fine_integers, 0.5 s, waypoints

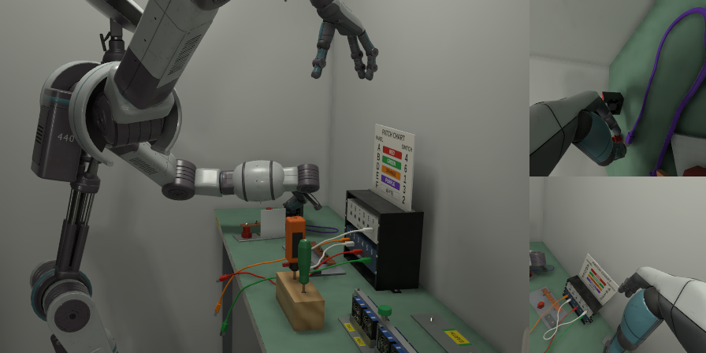R 500 -334 1456, 0 0 -100, 100 0 0, 119, tips 21 -14 152, 30 130 154, 6 130 155. L 764 331 920, -40 60 -69, -83 -55 0, 7, tips 21 -39 153, 23 -77 155, 9 -54 93. Base. Camera -346 -1419 1470, 50 85 -19, 86 -50 2
50022,-33380,145641,-22208,-22207,39,11900,2126,-1356,15191,2996,12957,15361,573,13026,15452,76445,33122,91974,-22861,12262,9731,688,2137,-3867,15334,2342,-7742,15492,872,-5448,9302,0,0,0

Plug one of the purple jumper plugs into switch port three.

50012,-33374,145650,-22208,-22209,38,11900,2125,-1353,15192,2996,12955,15362,572,13023,15453,76514,33037,89444,-23198,11438,9641,1119,2137,-3575,15334,2342,-8033,15494,871,-5450,9315,2,2,1
